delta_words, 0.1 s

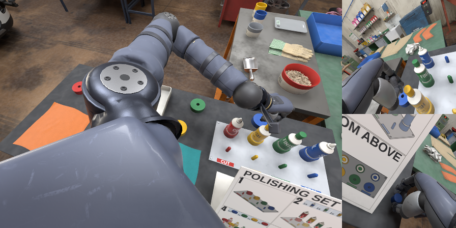R 573 627 -165, -10 99 4, 35 0 94, 17, tips 15 31 124, 24 62 125, 6 63 125, -10 43 57, -21 42 52. L 371 466 263, 34 94 -2, -92 32 -22, 0, tips 22 -45 81, 17 -50 125, 6 -44 75, -10 -40 67, -22 -38 60. Base. Head 65 58. Camera 1497, 0 85 53, 100 0 0

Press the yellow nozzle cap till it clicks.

R right 0 close 15t500506498i499497499m500497499r499500499l500500500 L down 5 tipaway 0t500500500i500501500m500500500r500500500l500500500 B500500500
